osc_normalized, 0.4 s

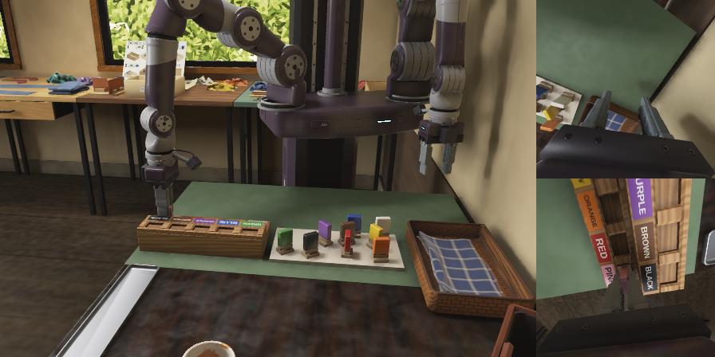R 196 -515 64, 0 -1 -100, 93 -35 0, 12. L 275 160 147, 0 0 -100, 6 100 0, 50. Base. Camera 1214 -479 525, -91 20 -36, 21 98 0

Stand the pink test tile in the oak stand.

[0.000, 0.000, -0.015, 0.000, 0.000, 0.000, 0.82, 0.000, 0.000, 0.000, 0.000, 0.000, 0.000, -0.06, 0.000, 0.000, 0.000]
